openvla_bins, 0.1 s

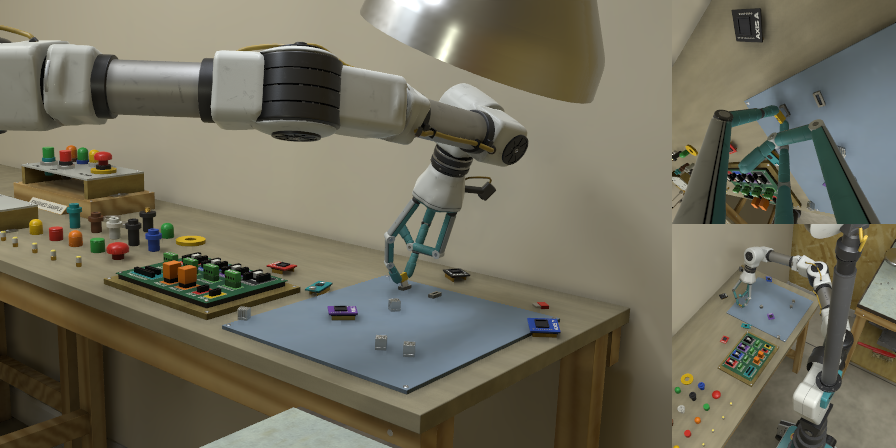R 116 84 1438, -26 83 49, -22 44 -87, 37, tips 0 -16 200, -38 -22 123, -13 8 201. Base. Camera 418, 2 -98 -22

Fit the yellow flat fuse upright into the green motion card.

128 129 128 132 127 137 33 128 128 128 128 128 128 128 128 128 128 128 128
